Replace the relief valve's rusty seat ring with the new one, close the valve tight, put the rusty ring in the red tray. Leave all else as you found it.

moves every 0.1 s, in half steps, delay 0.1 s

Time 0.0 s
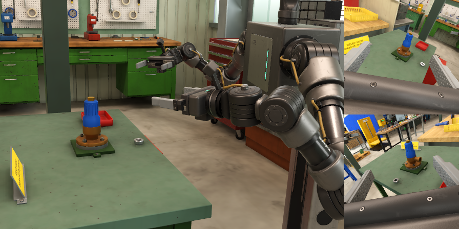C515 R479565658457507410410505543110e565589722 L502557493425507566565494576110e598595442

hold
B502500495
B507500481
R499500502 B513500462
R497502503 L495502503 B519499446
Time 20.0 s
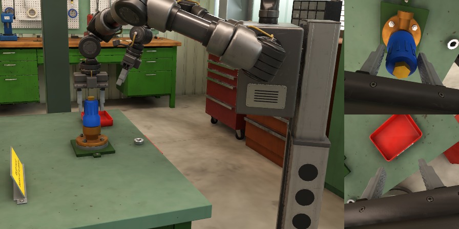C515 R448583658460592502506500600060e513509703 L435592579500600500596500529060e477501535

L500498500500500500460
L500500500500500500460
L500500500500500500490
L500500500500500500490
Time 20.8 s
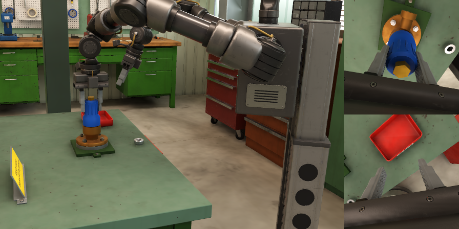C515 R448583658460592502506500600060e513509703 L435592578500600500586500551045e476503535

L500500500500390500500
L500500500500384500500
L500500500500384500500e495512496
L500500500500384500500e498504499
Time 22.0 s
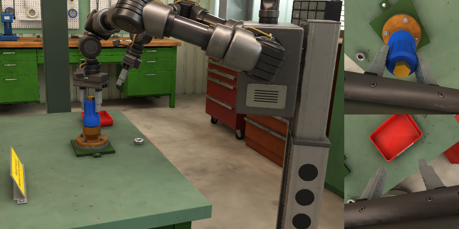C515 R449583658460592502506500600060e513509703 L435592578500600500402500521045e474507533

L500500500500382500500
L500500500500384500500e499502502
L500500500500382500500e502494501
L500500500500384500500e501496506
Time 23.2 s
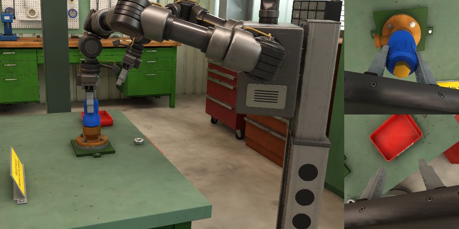C515 R449583658460592502506500600060e513509703 L435592578500600500509500400045e473510532

L500500500500500500514
hold
hold
hold
L500500500500504500500
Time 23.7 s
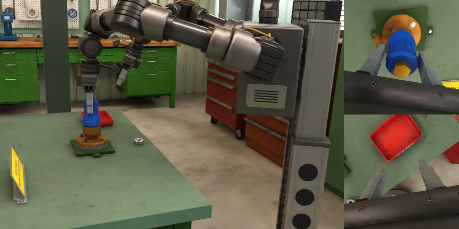C515 R448583658460592502506500600060e513509703 L435592579500600500509500400059e473510532

L500500500500524500500
L500500500500550500500
L502500501500582500500
L502500501500604500500e508476506
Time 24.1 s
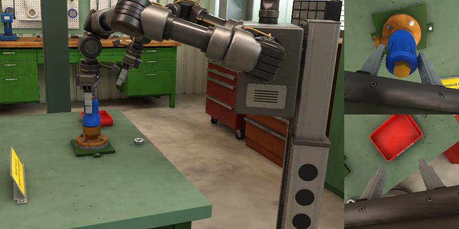C515 R448583658460592502506500600060e513509703 L434592579500600500486500401059e474509533

L500498500500614500500
L500498500500618500500
L501500498500618500500
L500500500500618500500
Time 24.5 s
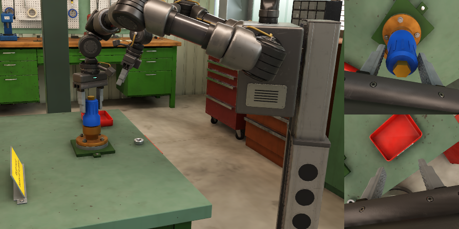C515 R449583658460592502506500600060e513509703 L435592579500600500420500440059e476504534

L500500500500616500500
L500498500500616500500e503494503
L501498498500616500500e498504496
L500500500500616500500e498506496
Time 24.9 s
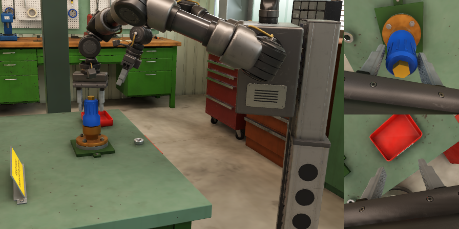C515 R449583658460592502506500600060e513509703 L435592579500600500401500517059e476502535

L500502500500616500500
L500500500500616500500e502498501
L500498500500618500500e500502497
L500500500500616500500e499502494
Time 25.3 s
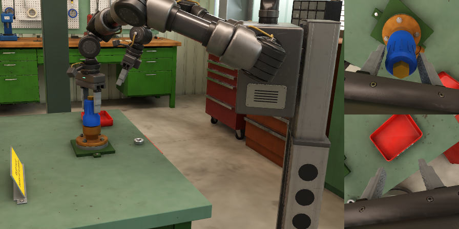C515 R449583658460592502506500600060e513509703 L435592579500600500453500588059e476502535

L501500498500618500500e500498500
L501500498500618500500e501498498
L500500500500616500500e501498498
L500500500500616500500e500500500
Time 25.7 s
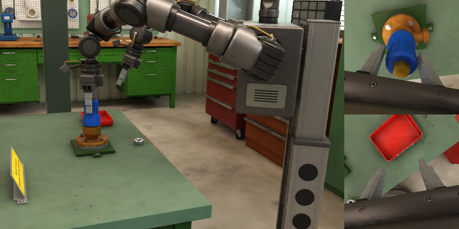C515 R448583658460592502506500600060e513509703 L435592579500600500522500598059e477502535

L500498500500616500500e500500500
L500500500500614500500e500504497
L500500500500596500500
L500500500500574500500
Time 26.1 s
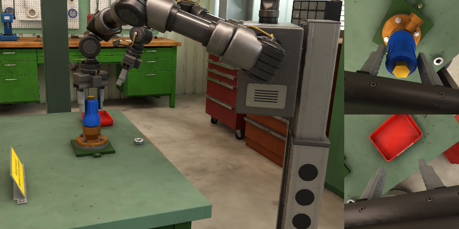C515 R448583658460592502506500600060e513509703 L435592579500600500585500553059e477502535

L500500500500544500500
hold
hold
L500498500
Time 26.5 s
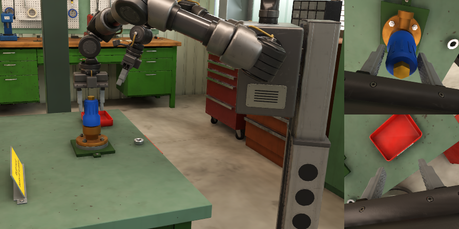C515 R448583658460592502506500600060e513509703 L435592579500600500596500529059e477501536

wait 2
L500500500500500500460
L500500500500500500460
L500500500500500500460
L500500500500500500460
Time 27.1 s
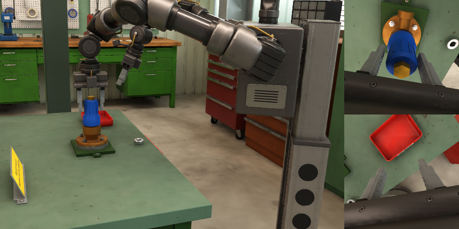C515 R448583658460592502506500600060e513509703 L435592579500600500596500530045e477501536

L500500500500500500490
L500500500500500500490
L500500500500496500490
L500500500500474500500
L500500500500448500500
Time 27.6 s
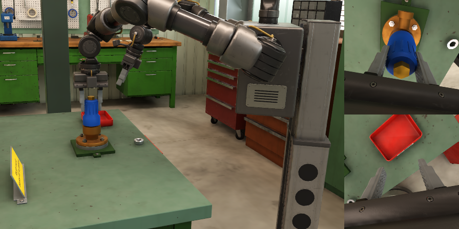C515 R448583658460592502506500600060e513509703 L435592579500600500595500532045e477501536

L500500500500418500500
L500500500500398500500
L500500500500386500500
L500500500500382500500
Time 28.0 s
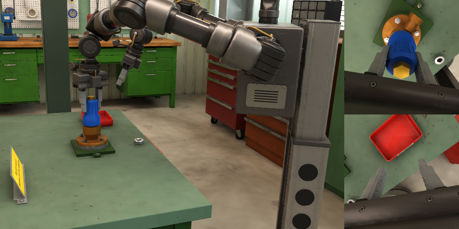C515 R448583658460592502506500600060e513509703 L434592579500600500553500585045e475506534

L500500500500382500500e495512493
L500500500500384500500e500500497
L502500501499382502500e503494500
L502500501499382502500e501500498
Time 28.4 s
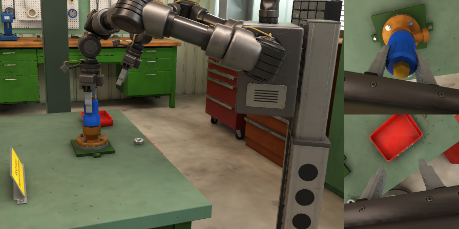C515 R449583658460592502506500600060e513509703 L434592578500600500475500597045e474507533

L502500501500382500500e500500500
L502500501500382500500e500500500
L502500501500384500500e500500500
L502500501500384500500e502496501
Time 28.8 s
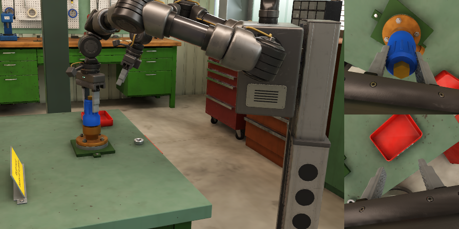C515 R448583658460592502506500600060e513509703 L434592578500600500418500557045e474507533

L502500501500382500500
L500500503500382500500e500502500
L500500503500382500500e501500498
L500500503500382500500e502498501
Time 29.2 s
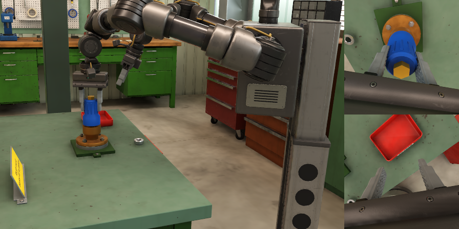C515 R449583658460592502506500600060e513509703 L435592578500600500405500470045e474507533

L499500502500382500500e500500500
L499500502500384500500e501498498
L499500502500384500500e500502500
L499500502500386500500
